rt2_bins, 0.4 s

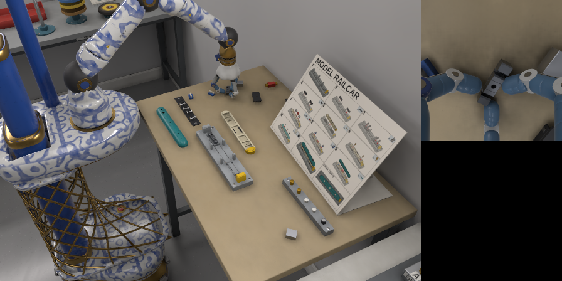R 588 -21 2, 4 6 -100, 87 -49 0, 25, tips 0 -21 133, 18 10 133, -18 10 133. Base. Camera 9 -1216 950, 28 69 -67, 91 -41 -3

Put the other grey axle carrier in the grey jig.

0 128 128 127 128 128 128 234 128 135 128 123 125 128 132 125 128 128 128 128
